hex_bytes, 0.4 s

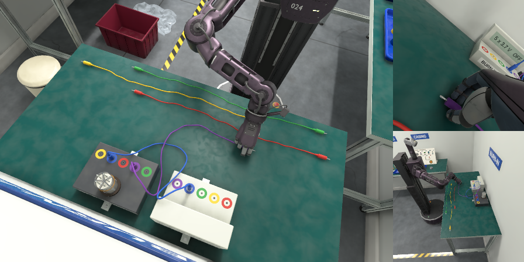R 212 701 288, 7 100 -3, -38 0 -92, 17, tips 13 24 105, 20 54 105, 5 53 105, -8 33 56, -18 33 50. Base. Camera 713, 5 90 44, 100 -6 0

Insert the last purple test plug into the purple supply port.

7FB7FB803800800800FFF7FE8338038027998027FF79D801800800800800800800800800800
